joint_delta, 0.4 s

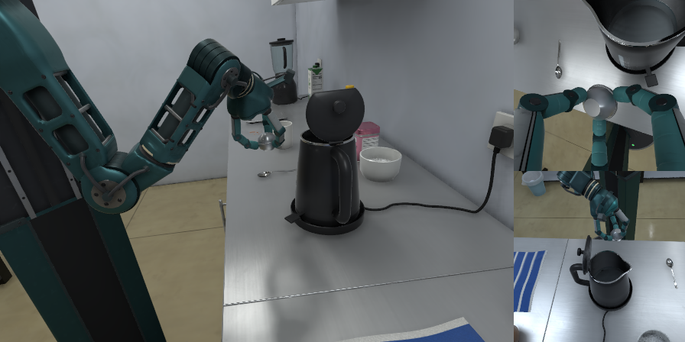R joints -50 8 129 51 -90 138, 221 376 212, -6 43 -90, 39 -82 -42, 38, tips 0 -27 151, 24 14 151, -24 14 151. Torso joints 829. Camera 632 -101 436, -62 65 -43, 76 65 -10

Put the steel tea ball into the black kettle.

R424703389410389521486t500510496i486492494m514492494
